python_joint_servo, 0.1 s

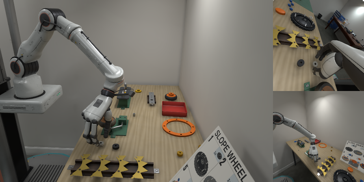R joints 20 38 94 -62 76 106, 554 -323 865, 0 0 -100, -55 -83 0, 45, tips 21 34 176, 34 100 178, 9 100 178, -14 58 87, -31 57 78. Torso joints 528. Base. Camera 744 -1102 1403, -3 93 -36, 100 4 1
arm.servo_j([0.349, 0.670, 1.633, -1.080, 1.322, 1.847])
arm.gripper.move(0.045)
arm.move_thumb(0.021, 0.034, 0.176)
arm.move_index(0.034, 0.100, 0.178)
arm.move_middle(0.009, 0.100, 0.178)
arm.move_ring(-0.014, 0.058, 0.087)
arm.move_little(-0.031, 0.057, 0.078)
torso.move(0.528)
base.move(0.000, 0.000, 0.000)

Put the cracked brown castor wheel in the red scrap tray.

arm.servo_j([0.347, 0.621, 1.626, -1.082, 1.378, 1.787])
arm.gripper.move(0.046)
arm.move_thumb(0.021, 0.033, 0.176)
arm.move_ring(-0.014, 0.058, 0.090)
arm.move_little(-0.030, 0.056, 0.084)
